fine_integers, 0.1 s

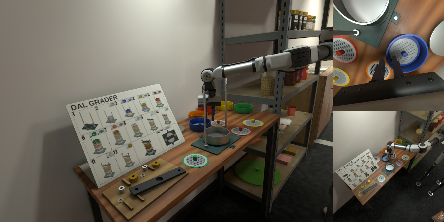R 625 526 58, -1 1 -100, 76 65 0, 22. Base. Camera 74 1286 407, 73 -62 -30, -67 -74 -9
62492,52639,5751,-13142,-28420,-84,2166,0,0,0

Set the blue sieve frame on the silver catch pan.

62232,52447,3751,-13143,-28428,-14,2166,10,4,0
